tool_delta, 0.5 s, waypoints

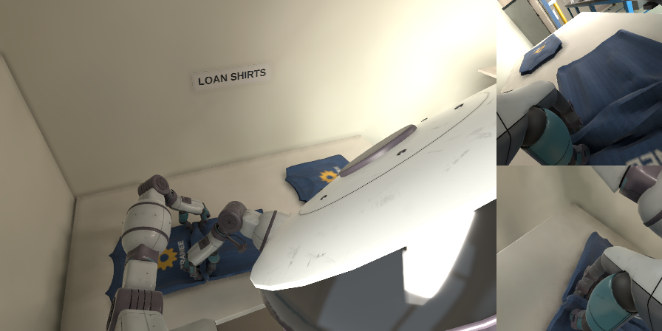R -159 937 597, -1 100 1, -94 -1 -33, 13, tips 22 45 151, 30 77 153, 6 81 153. L -220 937 802, 1 100 0, -95 1 -32, 15, tips 22 -43 152, 29 -76 153, 6 -81 154. Base. Camera 959, 0 62 79, 100 1 0

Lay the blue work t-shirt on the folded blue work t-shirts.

R500498504501501501534t500478502i500515502m500510501 L500501504500500500532t499521502i501484502m500491501 B500500500
